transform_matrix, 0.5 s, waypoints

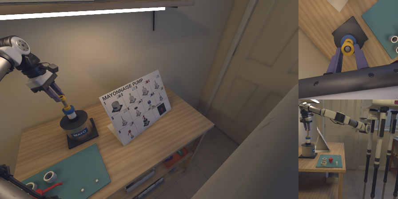R 831 38 287, -9 -19 -98, -89 45 0, 27. Base. Camera 239 -49 641, 62 -44 -65, -58 -82 0
matrix: -0.445 -0.891 -0.092 0.831 -0.871 0.455 -0.187 0.038 0.208 -0.004 -0.978 0.287; gripper: 0.027
base: 0.000 0.000 0.000

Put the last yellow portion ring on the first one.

matrix: -0.444 -0.890 -0.099 0.831 -0.872 0.455 -0.182 0.038 0.207 0.005 -0.978 0.242; gripper: 0.019
